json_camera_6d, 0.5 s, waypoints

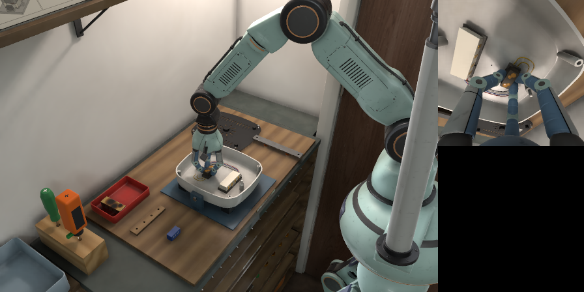R -34 69 1255, 0 79 61, -82 -35 45, 14, tips 0 -18 150, 9 11 148, -8 10 147. Base. Camera 892, 0 -79 -61
{"arm": {"position": [-0.034, 0.069, 1.255], "rotation": [-0.570, 0.502, -0.651, -0.822, -0.346, 0.452], "gripper": 0.014, "thumb": [0.000, -0.018, 0.150], "index": [0.009, 0.011, 0.148], "middle": [-0.008, 0.010, 0.147]}, "base": [0.000, 0.000, 0.000]}

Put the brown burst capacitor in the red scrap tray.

{"arm": {"position": [-0.036, 0.060, 1.251], "rotation": [-0.570, 0.500, -0.651, -0.821, -0.355, 0.446], "gripper": 0.009, "thumb": [0.000, 0.007, 0.139], "index": [0.007, -0.014, 0.141], "middle": [-0.005, -0.015, 0.141]}, "base": [0.000, 0.000, 0.000]}
